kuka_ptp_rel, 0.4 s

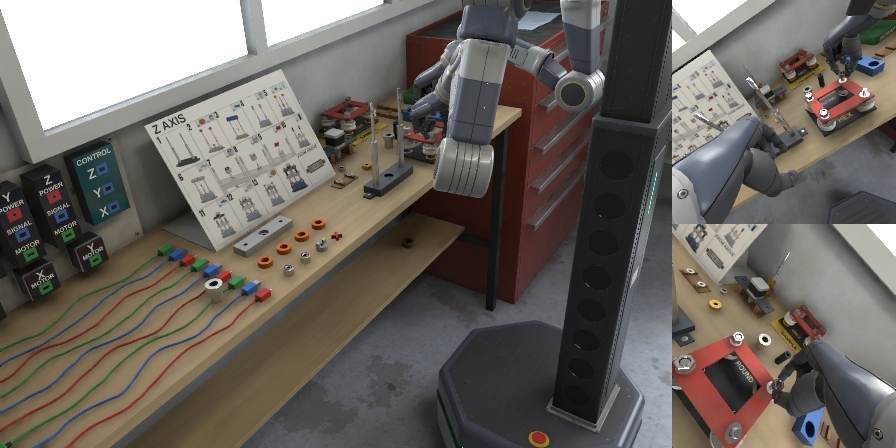R joints -15 -2 17 107 13 -71 -20, 441 -174 94, 0 0 -100, 95 30 0, 5, tips 16 32 124, 16 59 125, 6 45 63, -10 42 56, -22 41 51. L joints -85 -27 27 129 -16 -78 64, 293 45 131, -1 -18 -98, -100 4 0, 18, tips 15 -24 124, 15 -70 126, 6 -44 74, -10 -40 66, -21 -39 59. Torso joints 669. Base. Camera -366 1196 698, 56 -65 -51, -79 -61 -8

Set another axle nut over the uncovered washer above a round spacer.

R: PTP_REL {A1 0.02, A2 -0.60, A3 -0.06, A4 -0.92, A5 0.26, A6 1.49, A7 -0.28}
R: GRIP(0.0)
L: PTP_REL {A1 -0.01, A2 -0.01, A3 -0.05, A4 0.02, A5 -0.05, A6 -0.02, A7 0.05}
L: GRIP(17.5)
